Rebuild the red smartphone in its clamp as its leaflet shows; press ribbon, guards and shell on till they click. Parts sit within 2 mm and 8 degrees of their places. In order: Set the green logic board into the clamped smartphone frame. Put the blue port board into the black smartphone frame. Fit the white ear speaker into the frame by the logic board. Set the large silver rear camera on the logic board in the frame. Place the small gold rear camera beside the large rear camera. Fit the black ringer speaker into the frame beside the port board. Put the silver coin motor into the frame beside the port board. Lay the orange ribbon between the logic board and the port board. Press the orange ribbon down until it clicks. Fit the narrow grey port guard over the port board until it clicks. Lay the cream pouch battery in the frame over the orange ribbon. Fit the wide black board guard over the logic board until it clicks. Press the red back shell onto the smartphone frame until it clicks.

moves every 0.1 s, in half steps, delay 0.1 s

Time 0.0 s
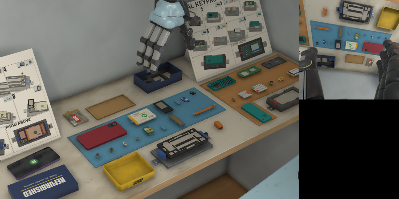C534 R519682582500600499425500434152t500408676i530590678m500590678r470590678e596565510

hold
Ri500503499r500503499
Ri500513494r500513494
Ri500520490r500520490
Ri500527483r500527483
Ri500521485r500521485
Ri500513490r500513490
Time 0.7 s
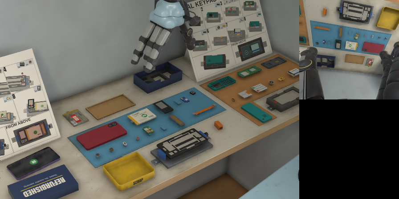C534 R519682582500600499425500434152t500407676i530615665m500590678r470615665e596565510

Ri500507494r500507494
hold
Ri500501499r500501499
R509516489500508500500t500504500m500497500
R522542474500522500500t500505500m500495500
R530552464502530501500t500504500
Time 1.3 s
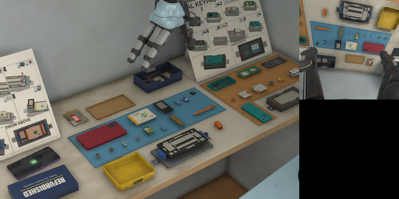C534 R520684581500600499424500435152t500408676i530625657m500589678r470625657e597565509

R532548461502532501500t500504500m500496500
R523530472500524500500t500504500m500496500
R512512488500512500500m500496500
Rt500499500m500499500
Rt500505501i500497503m500490502r500497503
